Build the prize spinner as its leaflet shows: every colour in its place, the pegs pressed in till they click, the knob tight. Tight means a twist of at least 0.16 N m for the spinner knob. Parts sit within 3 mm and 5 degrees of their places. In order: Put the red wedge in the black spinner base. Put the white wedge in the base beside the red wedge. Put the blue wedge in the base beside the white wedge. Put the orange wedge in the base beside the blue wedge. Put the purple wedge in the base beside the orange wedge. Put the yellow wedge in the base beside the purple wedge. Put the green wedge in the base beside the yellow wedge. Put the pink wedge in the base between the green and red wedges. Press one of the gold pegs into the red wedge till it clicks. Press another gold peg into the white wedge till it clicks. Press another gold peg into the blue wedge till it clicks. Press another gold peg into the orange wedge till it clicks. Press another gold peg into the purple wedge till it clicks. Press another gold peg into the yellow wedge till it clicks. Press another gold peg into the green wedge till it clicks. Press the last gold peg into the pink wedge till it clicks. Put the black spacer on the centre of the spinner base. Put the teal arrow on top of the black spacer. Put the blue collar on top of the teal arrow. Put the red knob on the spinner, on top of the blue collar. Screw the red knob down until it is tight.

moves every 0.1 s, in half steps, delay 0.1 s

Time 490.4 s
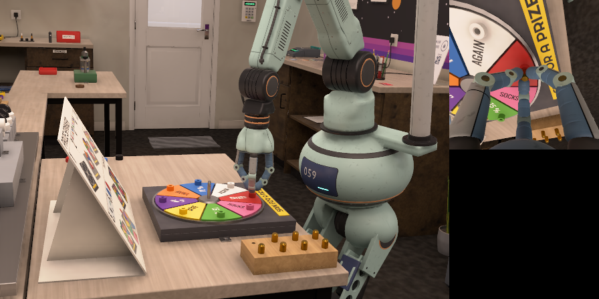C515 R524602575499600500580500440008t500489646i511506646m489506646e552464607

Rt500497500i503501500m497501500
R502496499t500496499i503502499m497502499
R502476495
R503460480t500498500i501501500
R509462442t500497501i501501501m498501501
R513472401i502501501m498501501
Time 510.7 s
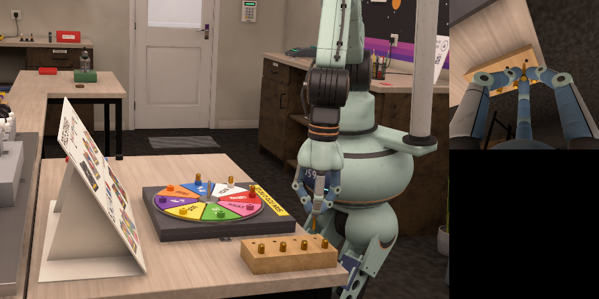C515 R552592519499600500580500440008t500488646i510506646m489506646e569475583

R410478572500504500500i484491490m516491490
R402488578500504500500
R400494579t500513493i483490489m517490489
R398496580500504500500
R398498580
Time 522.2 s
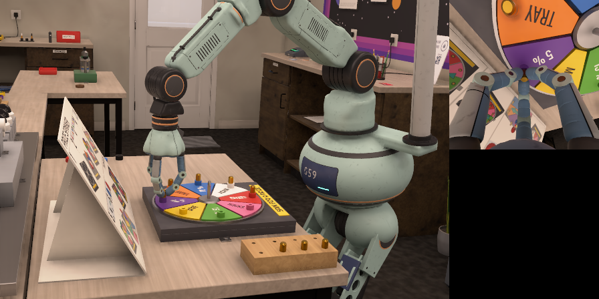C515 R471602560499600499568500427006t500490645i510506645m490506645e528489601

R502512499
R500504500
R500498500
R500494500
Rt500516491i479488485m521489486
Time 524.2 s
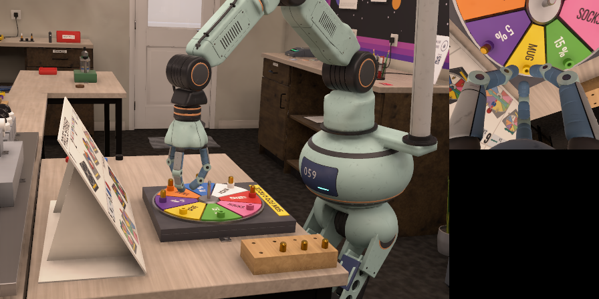C515 R487593546499600500568500427020t500482647i516509646m484509646e537482598

R592500416
R591502417
R590502415
R593504413
R592508416
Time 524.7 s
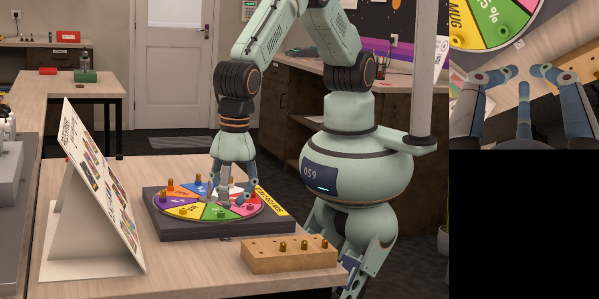C515 R512593523499600500568500427021t500481646i516509647m483509647e549483586

R589510418
R586510421
R570510437
R549510456
R522506478
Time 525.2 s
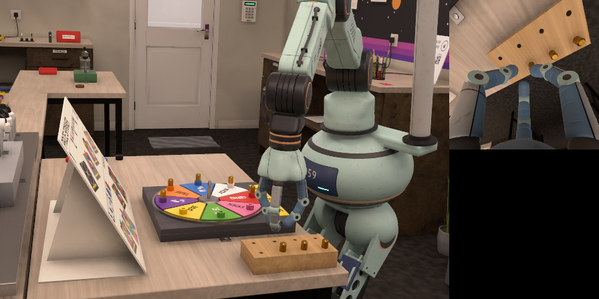C515 R534596503499600500568500427021t500481646i516509647m483509647e560490575

R507502492
R500500500500500500500
hold
hold
R500516500
R500530500
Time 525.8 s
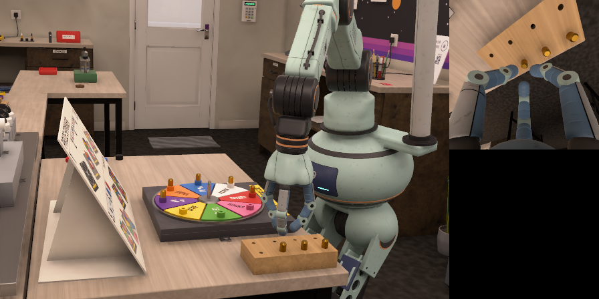C515 R535596501499600500568500427021t500481646i516509647m483509647e561492573

R500536500
R500534500t500505500i496498500m505497500
R500524500
R500514500t500505500i495498500m505497500
R500506500t500505500i495497500m505497500
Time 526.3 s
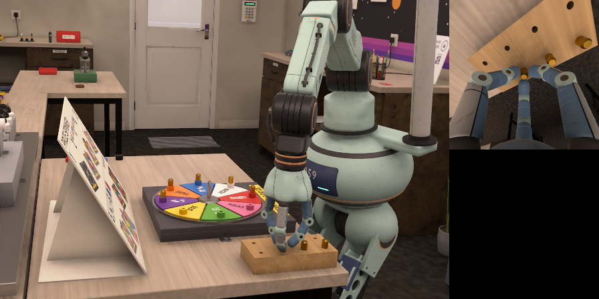C515 R535604501499600500568500427013t500486646i513507647m487507647e560496571

Rt500503499i496497498m505497498
Rt500507496i490494494m511494494
R500502500t500512493i485491489m516491489
Rt500513493i484491489m517490488
hold
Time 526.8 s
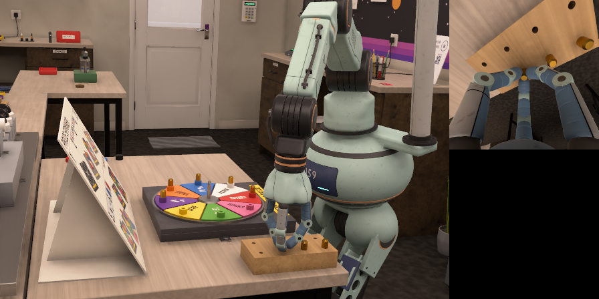C515 R535605501499600500568500427008t500488646i510506646m490506646e560497571

R500496500t500513493i484491490
R500478500i483491489m517491489
R500460500
R500444500
R494440506
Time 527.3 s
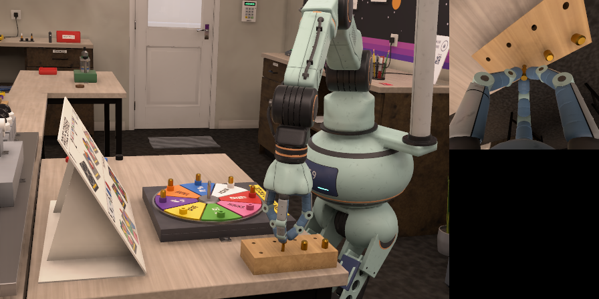C515 R535599501499600500568500427007t500488646i510506646m490505646e561494572

R471448526
R441462547
R421476563
R411488573
R408494577
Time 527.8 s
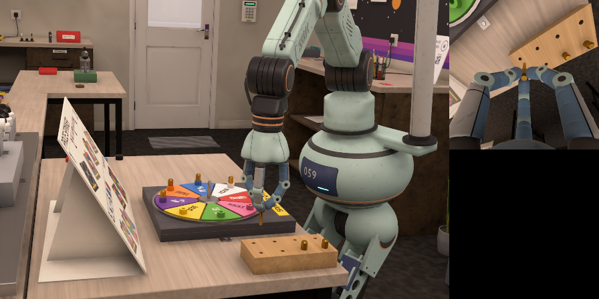C515 R522588512500600500568500427007t500488646i510506646m490505646e557485580

R408496577
R408500577
R407504575
R411506573
R418510570
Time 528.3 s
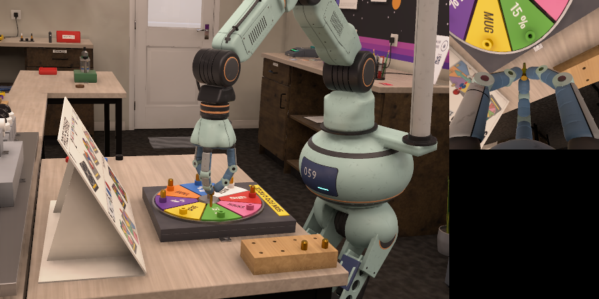C515 R499588531500600500568500427007t500488646i510506646m490505646e545482591

R436512554
R456514536
R478508517
hold
hold
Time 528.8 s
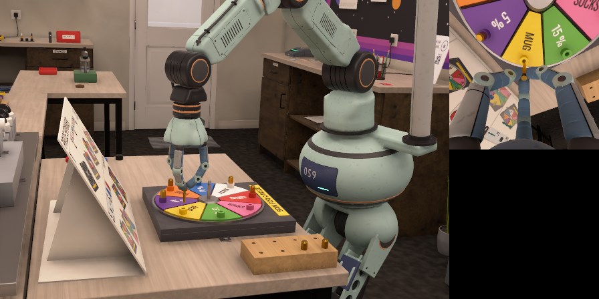C515 R484591544500600500568500427007t500488646i510506646m490505646e538484596

R500500500
hold
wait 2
R501510497t500518490i479487485m522487484
R501520497t500519488i477486483m523486482
R499520498
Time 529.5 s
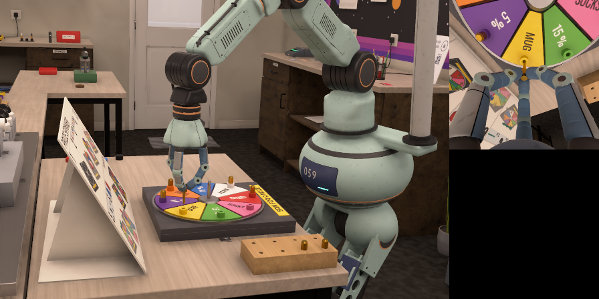C515 R484592544499600500568500427007t500489646i510506646m490505646e537484595

R500518500
R500522500
R500530500
R500532500
R500534500
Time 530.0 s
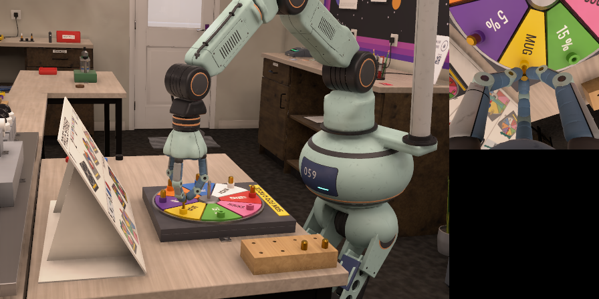C515 R484599544499600500568500427007t500489645i510506646m490505646e536487594

R500534500
R500534500
R500524500
R500522500
R500514500
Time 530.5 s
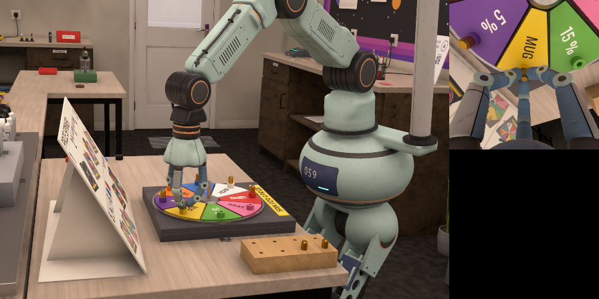C515 R484602543499600500568500427006t500489645i510506645m491505645e535490593

R500504500
R500500500
R500496500
R500496500
hold
hold
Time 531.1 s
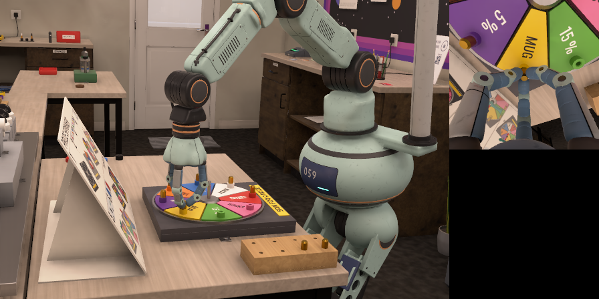C515 R484602543499600500568500427007t500489645i510506645m490505645e535489593

R500498500t500509495i487493492m513493492
R500500500t500500499i499500500m501500500
Rt500498500i502501500m498501500
R500494500t500497500i503502500m497502500
R503478498
R516462491
R546462472t500498500i502501500m498501500
R576472452t500497501i502501501m497502501
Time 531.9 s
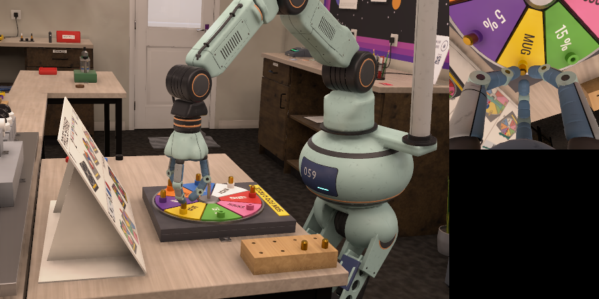C515 R485597543499600500568500427015t500485645i514508646m487507646e537487594

R598484438i502501501
R605492434t500498501
R607498433i501501500
R607500433
R607504433
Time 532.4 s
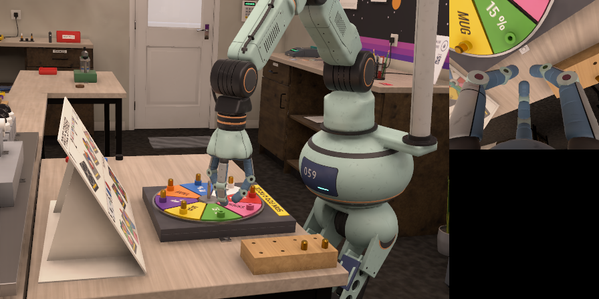C515 R510593527499600500568501427020t500482646i516509646m484509647e550482587

R607506433
R605510434
R600512437
R580512450
R554510465
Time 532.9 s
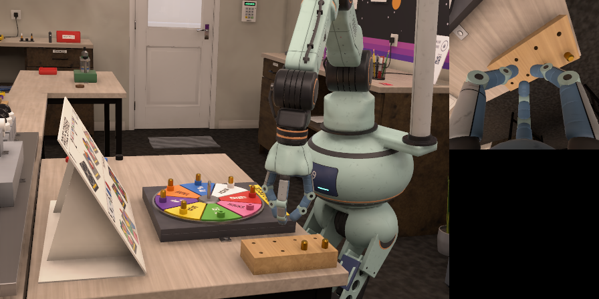C515 R539595509499600500568501427021t500482646i516510646m484509647e563485577

R527506483
hold
hold
hold
hold
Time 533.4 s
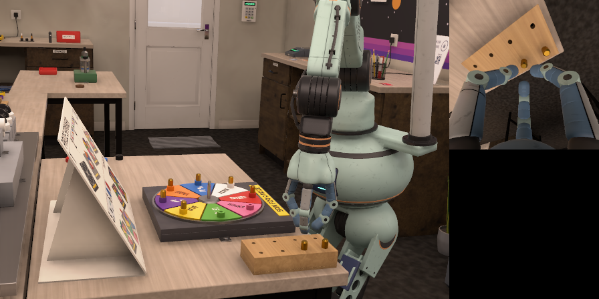C515 R546596504499600500568500427021t500482646i516510646m484509647e566487574

R500516500
R500532500
R500538500
R499534498t500504500i496498500m504498500
R498526501
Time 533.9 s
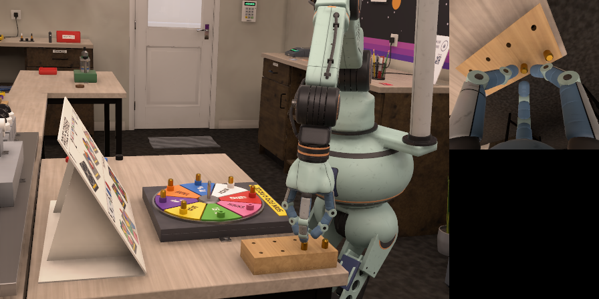C515 R546601504499600500568500427021t500482646i516510646m484509647e565489573

R498516501t500504500i496498500m504497500
R500506500t500504500i496497500m505497500
Rt500504500i496497500
Rt500502499i497498498m504498498
Rt500507496i490494494m511494493
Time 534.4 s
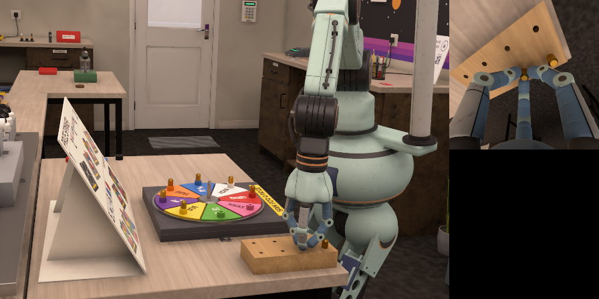C515 R546605504499600500568500427010t500487647i512507647m489506647e565492572

R500502500t500512493i483491489m517490488
Rt500513492i482490488m517490488
R500496500
R500478500t500512493
R500458500i484491489m516491489
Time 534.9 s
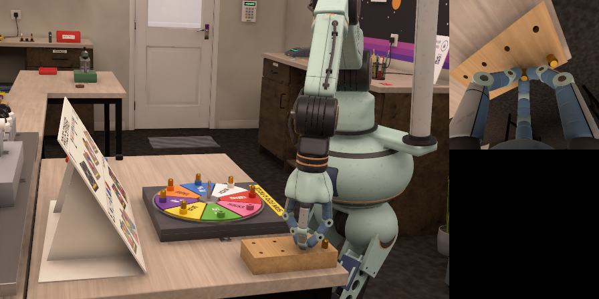C515 R546605504499600500568500427007t500488645i510506646m490505646e565492572

R498442501
R493438508
R470446528
R442460551
R422476569
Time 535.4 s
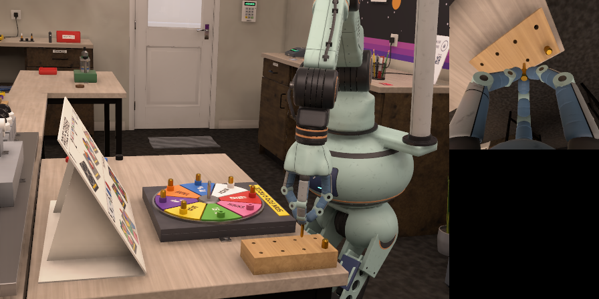C515 R543591507499600500568500427007t500488645i510506645m490505646e565483578

R414488579
R409496583
R408502584
R410506581
R418508574
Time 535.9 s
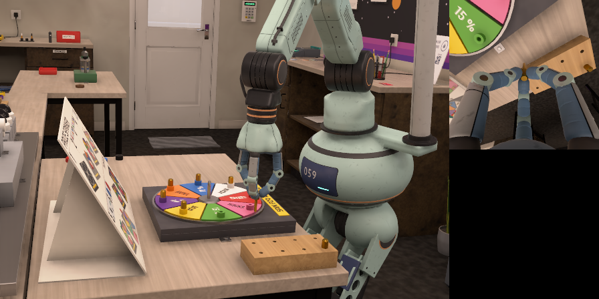C515 R520588528500600499568500427007t500488645i510506645m490505646e555475590

R436512557
R458514540
R479510519
R494504506
hold
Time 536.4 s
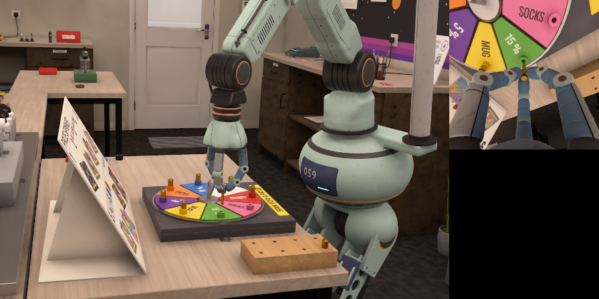C515 R505591541500600500568500427007t500488645i510506645m490505646e548475595

hold
hold
R498510497t500517491i479487485m521488485
R499518494t500518489i477486483m523488483
R500520496
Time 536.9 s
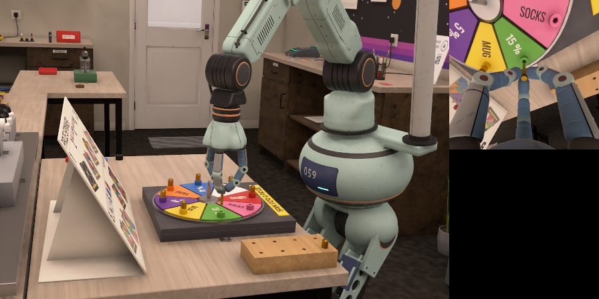C515 R505592541499600500568500427007t500488645i510506645m491505646e547476595

R500518500
R500524500
R500530500
R500532500
R500532500
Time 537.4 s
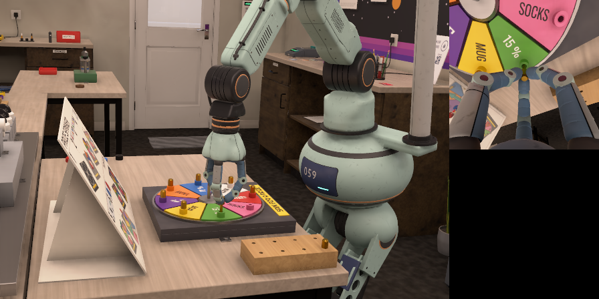C515 R505598541499600500568500427007t500489645i510506645m491505645e546479593

R500532500
R500532500
R500522500
hold
R500512500
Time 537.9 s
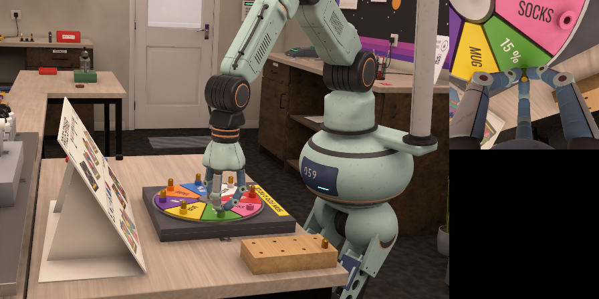C515 R505602541499600500568500427006t500489644i510506645m491505645e545482591

R500502500
R500498500
R500494500m523487483
R500494500
hold
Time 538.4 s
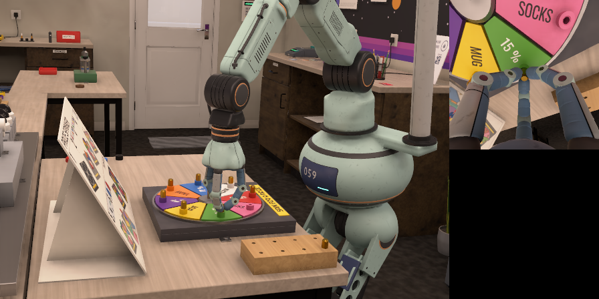C515 R505602541499600500568500427007t500488645i511506645m491505645e545481591

hold
R500498500t500509495i487493492m512493492
R500500500t500500499i499500500m501500500
R500498500t500498500i502501500m498501500
R500494500t500497500i503502500m497502500
R505476497
R517460490
R547462469t500499500i501501500m497502500
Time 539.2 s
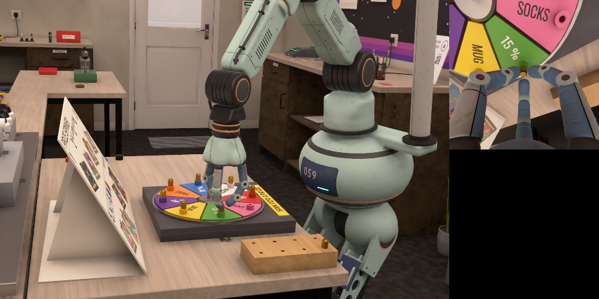C515 R506598540499600500568500427014t500485645i514508646m488507645e546480592

R579472449t500498501i502501501m497502501
R601484434t500497501i502501501m497502501
R608494432
R608500432t500498501
R609504429
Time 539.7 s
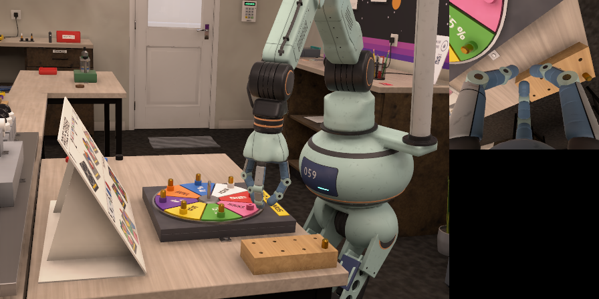C515 R529593525499600500568501427020t500482646i516509646m485509646e557476588

R606510431
R602512436
R581512448
R557512463
R529508482
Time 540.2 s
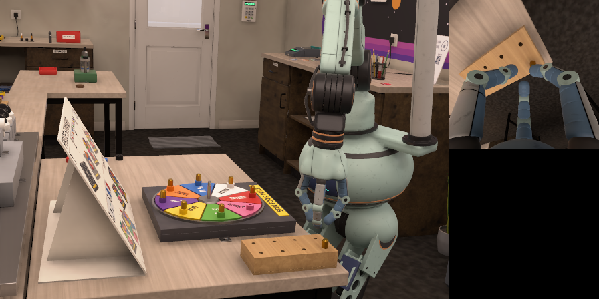C515 R555596509499600500568501427021t500481647i516509646m484509646e569481577

hold
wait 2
R500500500
hold
hold
R500516500
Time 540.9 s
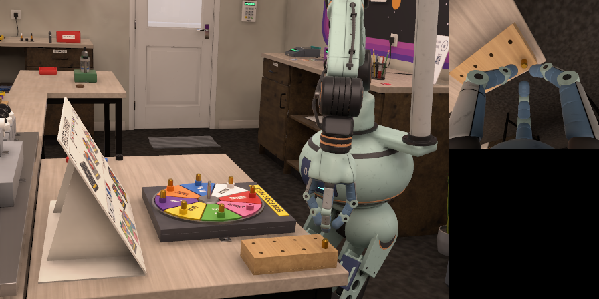C515 R557596507499600500568500427021t500481647i516509646m484509646e571482576

R500532500
R499538498
R499534498t500505500i496498500m504498500
R500526500
R501516502t500505500i496498500m504498500
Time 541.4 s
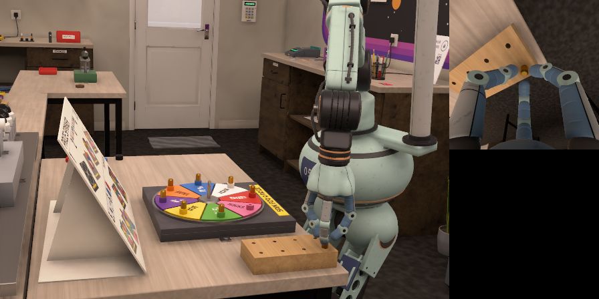C515 R557603507499600500568500427019t500482647i515509647m485509646e570486573

Rt500505500i496498500m504498500
Rt500501500i499499500m501499500
Rt500506497i492495496m507495496
Rt500511494i485491491m514491491
Rt500514492i482490488m518490488
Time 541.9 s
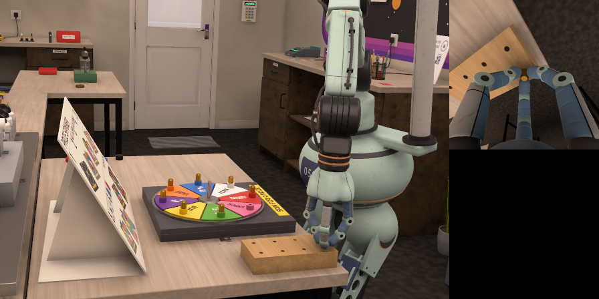C515 R557605507499600500568500427010t500487647i511506647m489506646e570487573

hold
R500496500
R500478500
R500458500i484490489
R499442503
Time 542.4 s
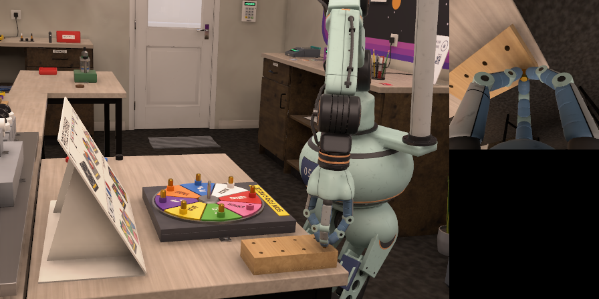C515 R557603507499600500568500427007t500488646i510506646m490506646e570486573

R493436511
R472446539
R447462569
R431478589
R425490600
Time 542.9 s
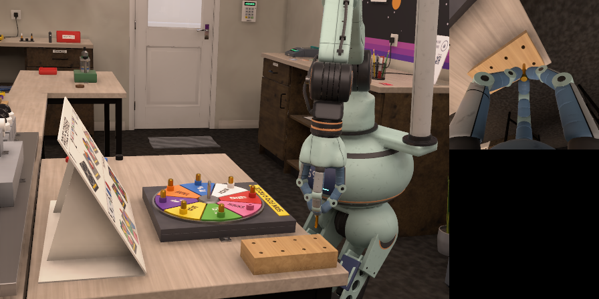C515 R551590515499600499568500427007t500488646i510506646m490506645e568475583

R425498602
R425500602
R425504600
R430508595
R446512574
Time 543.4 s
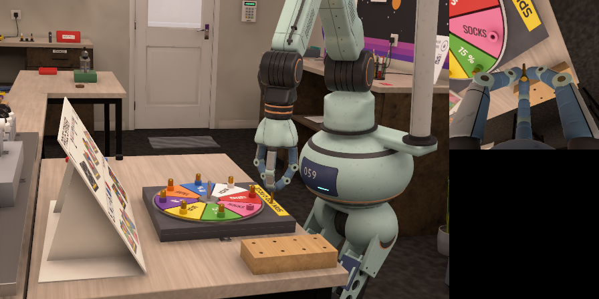C515 R531589543500600499568500427007t500488646i510506646m490506645e560466598

R464514550
R482510524
hold
hold
hold
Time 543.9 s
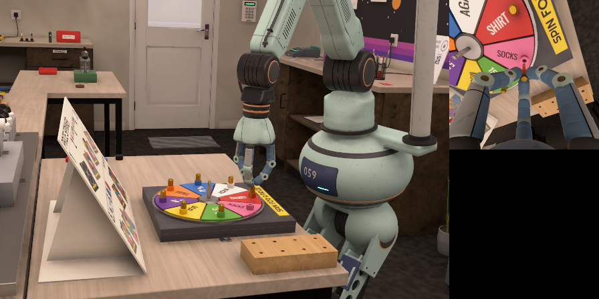C515 R522591555500600500568500427007t500488646i510506646m490506645e556465603

hold
R500510500t500517490i478487484m522489485
R502520499t500518489i477486482m523488483
R502520499
R499518498
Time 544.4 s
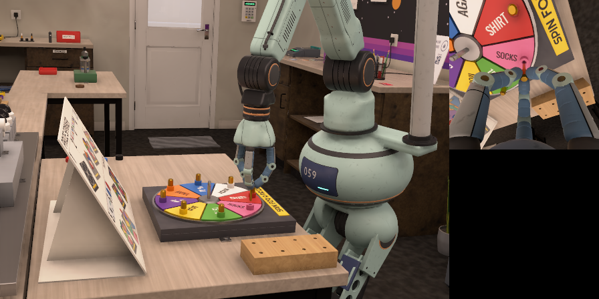C515 R522593554499600500568500427007t500489646i510506646m490506645e555466602

R500524500
R500528500
R500530500
R500534500
R500534500
